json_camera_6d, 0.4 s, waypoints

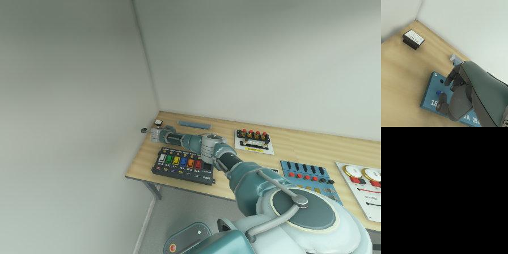R -153 66 889, 3 56 83, 29 -80 53, 8, tips 18 31 107, 18 63 108, 6 44 74, -10 40 66, -21 39 60. Base. Camera 751, 0 -66 -75
{"arm": {"position": [-0.153, 0.066, 0.889], "rotation": [-0.957, -0.224, 0.184, 0.289, -0.796, 0.531], "gripper": 0.008, "thumb": [0.018, 0.031, 0.107], "index": [0.018, 0.063, 0.108], "middle": [0.006, 0.044, 0.074], "ring": [-0.010, 0.040, 0.066], "little": [-0.021, 0.039, 0.060]}, "base": [0.000, 0.000, 0.000]}

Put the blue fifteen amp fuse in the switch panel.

{"arm": {"position": [-0.151, 0.080, 0.905], "rotation": [-0.957, -0.220, 0.189, 0.288, -0.800, 0.527], "gripper": 0.007, "thumb": [0.017, 0.030, 0.107], "index": [0.018, 0.062, 0.107], "middle": [0.006, 0.044, 0.075], "ring": [-0.010, 0.040, 0.066], "little": [-0.021, 0.039, 0.060]}, "base": [0.000, 0.000, 0.000]}
